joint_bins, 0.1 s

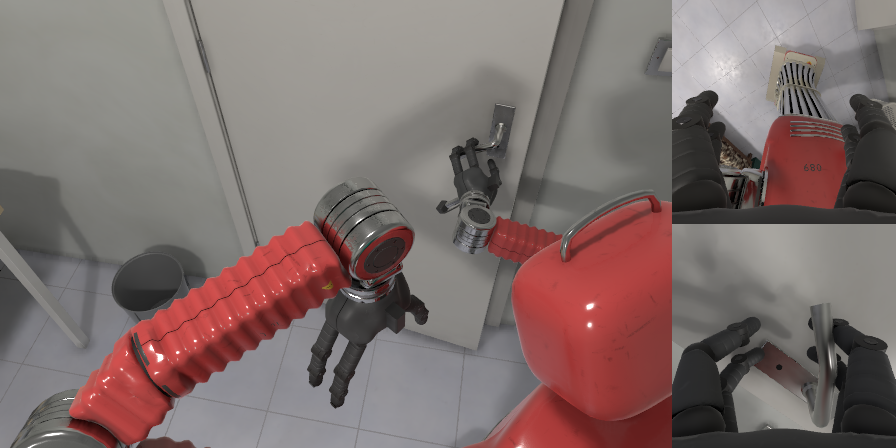R joints 28 32 -40 99 141 84 -138, 623 -378 944, 72 -67 -17, 52 37 77, 47, tips 18 -31 147, 18 32 146, -18 33 146, -18 -30 146. L joints 131 45 -77 130 -42 101 14, 247 158 1253, 0 0 -100, 20 -98 0, 126, tips 18 74 147, 18 -74 147, -18 -74 147, -18 74 147. Torso joints 464. Camera -46 340 1931, 55 -29 -78, -54 -84 -7

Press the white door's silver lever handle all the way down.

129 120 121 130 120 143 128 65 128 128 128 128 128 128 128 128 128 128 128 128 128 128 128 128 128 128 128 255 128 128 128 128 128 128 128 128 128 128 128 128 128
